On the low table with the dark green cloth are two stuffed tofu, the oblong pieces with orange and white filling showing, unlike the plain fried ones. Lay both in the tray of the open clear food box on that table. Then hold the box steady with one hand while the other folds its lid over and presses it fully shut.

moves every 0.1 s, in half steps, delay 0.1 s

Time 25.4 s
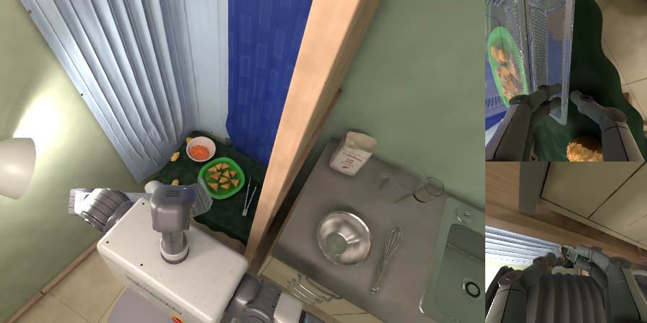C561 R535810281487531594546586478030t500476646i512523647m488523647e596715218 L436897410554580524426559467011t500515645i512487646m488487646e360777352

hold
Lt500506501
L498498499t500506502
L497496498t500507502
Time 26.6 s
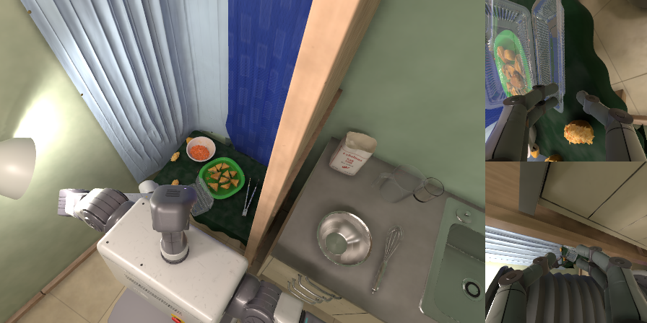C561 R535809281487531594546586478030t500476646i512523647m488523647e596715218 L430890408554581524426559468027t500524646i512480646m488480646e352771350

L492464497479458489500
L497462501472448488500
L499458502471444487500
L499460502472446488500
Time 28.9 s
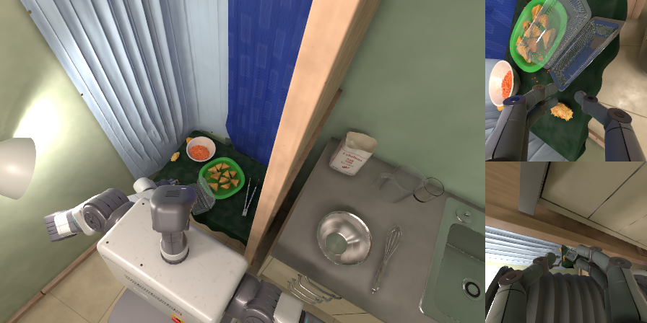C561 R535810281487531594546586478030t500476646i512523647m488523647e596715218 L427875407549582530473547416024t500521645i512480646m488480646e348773329

R474482531511502516500 L491500504492478490500t500508500i500491500m500491500
R456468552519504526500 L487502506490468486500t500509500i500491500m500491500
R445456565524504534500 L486502508490466486500i500493500
R442446570523502538500 L486504508488464485500
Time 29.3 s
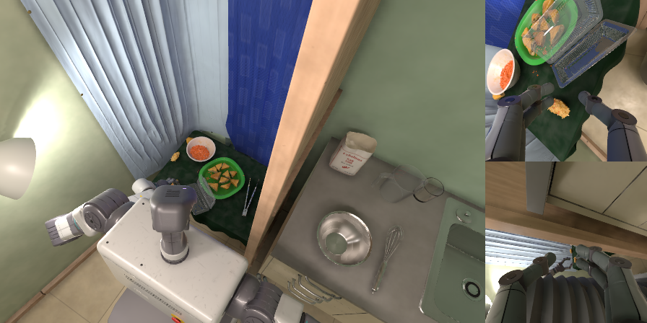C561 R530806287486523596536592483030t500476646i512523647m488523647e595720216 L426876408549581533487544411037t500528645i512474647m488474646e349775325

R444442571521500539500 L486504508486462484500
R445436569520498540500 L485504509486462484500
R445434565516496543500 L485504509488462485500
R445430562515492544500 L483504508488460485500
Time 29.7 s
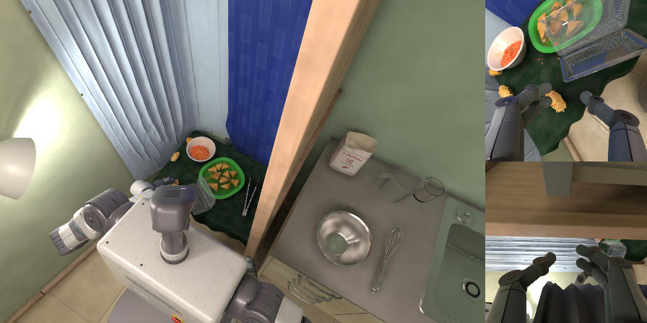C561 R517793303483501598505600500030t500476646i512523647m488523647e591730212 L422877411548578539519534408043t500531645i512471647m488471646e354779318

R448430557512488545500 L486502508488462485500
R448428557507486549500 L485502509487462483500
R452432555503484552500 L486502510487462483500
R456442548498482553500 L485504509488462485500
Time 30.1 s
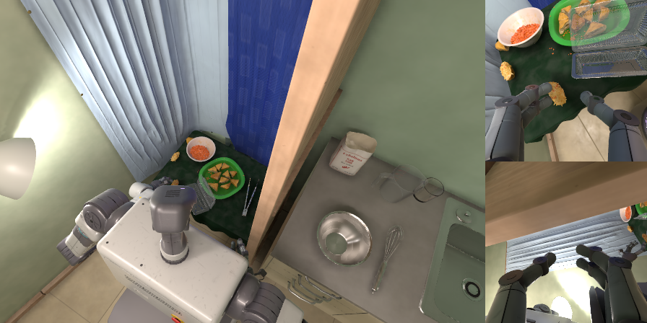C561 R506778316477488597471595505030t500476646i512523647m488523647e587740211 L419878413546577545547521414043t500531645i512471647m488471646e361783311

R462454542492482551500 L486502508488462485500
R469468539485482550500 L486502508488464485500
R474480538481482549500 L489502507490466486500
R476492535478482547500 L489502507490472489500
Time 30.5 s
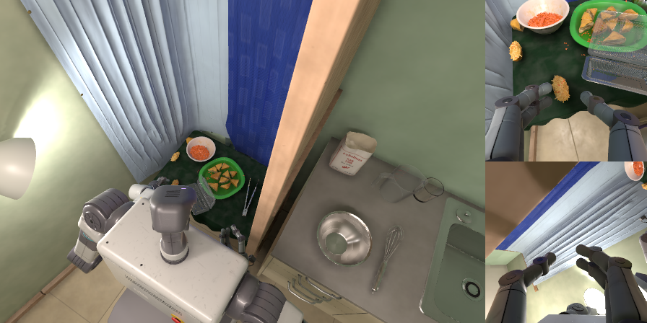C561 R499770325471484594438578494030t500476646i512523647m488523647e585749213 L416879415542576549570508429043t500531645i512471647m488471646e370788305

R479500534475484548500 L492500505492478490500
R480506532473486547500 L492498505494484494500
R483508532473488547500 L494500501498490496500
R483506532471488546500 L497500501498494499500
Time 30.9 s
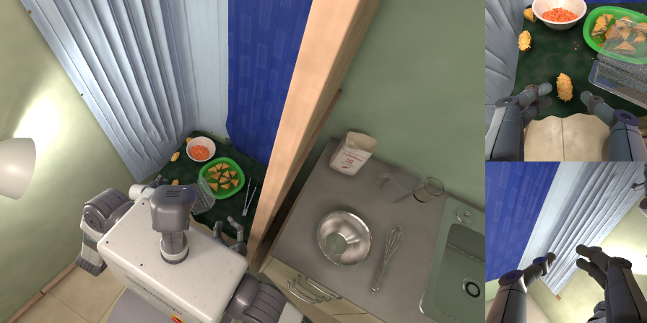C561 R494770332465490593417550474030t500476646i512523647m488523647e583755216 L415880416539577551580500439043t500531645i512471647m488471646e376790303

R483504532474490542500
R483502527479492534500
R487498520487494525500
R494496510492496514500
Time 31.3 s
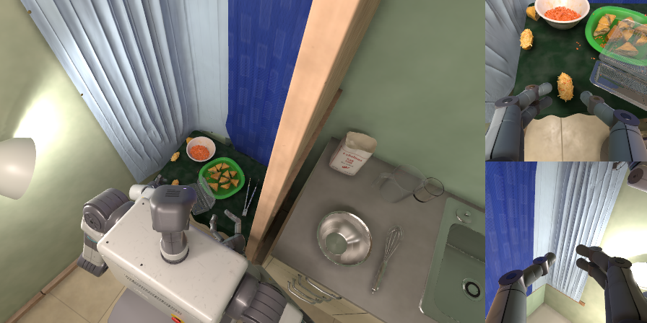C561 R491772339461495592410520462030t500476646i512523647m488523647e581762220 L414880416538577551581500441043t500531645i512471647m488471646e378791302

hold
hold
hold
hold
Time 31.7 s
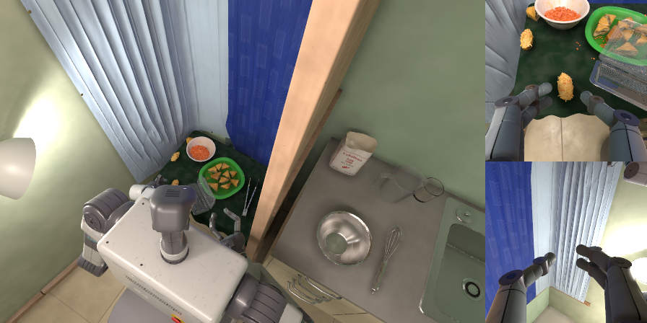C561 R491771340460496591409516461030t500476646i512523647m488523647e580763221 L414880416538577551581500441043t500531645i512471647m488471646e378791302

hold
R499498497
hold
R499498497
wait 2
L506514506500498500500
L510530514501496498500
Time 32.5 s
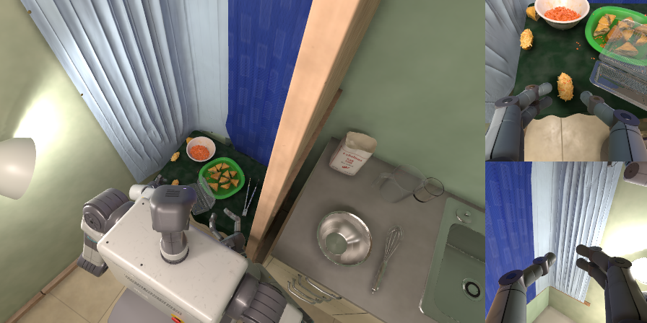C561 R491771339460496591409516461030t500476646i512523647m488523647e580763221 L414880416538577551581500441043t500531645i512471647m488471646e377791302

L515542521501496498500
L512542522502496501500
L512538519
L511536516
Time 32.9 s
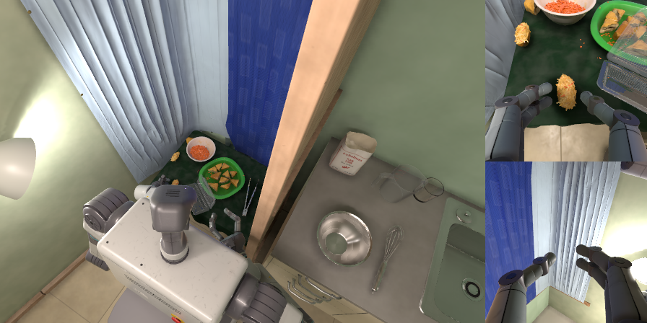C561 R491771340460496591409516461030t500476646i512523647m488523647e580763221 L417889420537576553582500443043t500531645i512471647m488471646e382794308

L509532515
L509528512
L506516509
hold
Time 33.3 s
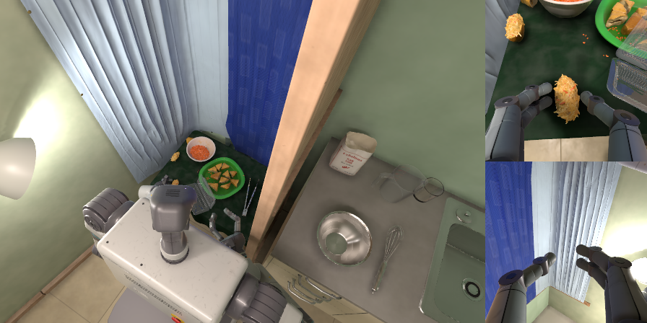C561 R491771339460496591409516461030t500476646i512523647m488523647e580763221 L419896423537576553582500443043t500531645i512471647m488471646e386796314

hold
hold
hold
hold
